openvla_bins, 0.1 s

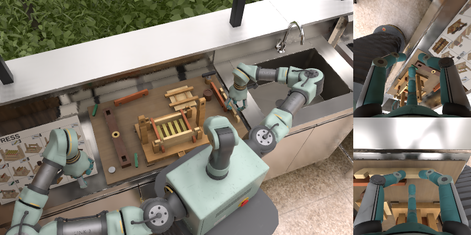R 290 -58 1595, 0 58 82, -16 81 -57, 33, tips 0 -24 147, 21 13 147, -21 12 147. L -331 209 1127, 0 58 82, -99 -13 9, 31, tips 0 24 147, 20 -12 147, -20 -12 147. Base. Camera 1352, 0 -57 -82

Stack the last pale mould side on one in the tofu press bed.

128 128 128 128 128 128 59 128 128 128 128 128 128 128 128 128 128 128 128 128 128 128 56 128 128 128 128 128 128 128 128 128 128 128 128
